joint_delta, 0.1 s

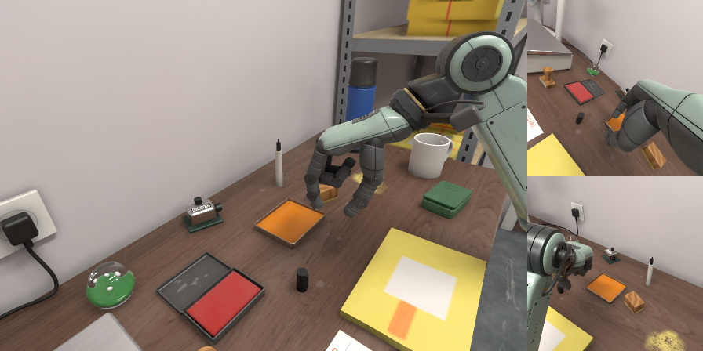R joints -13 28 115 13 -99 2, 649 214 920, 6 20 -98, 92 36 13, 18, tips 19 30 148, 20 82 150, 8 52 89, -13 48 80. Torso joints 506. Camera 467 583 1204, 58 -65 -49, -76 -65 -4

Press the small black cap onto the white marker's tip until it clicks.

R442527462450492447501t500500500i500500500m499500500r500500500
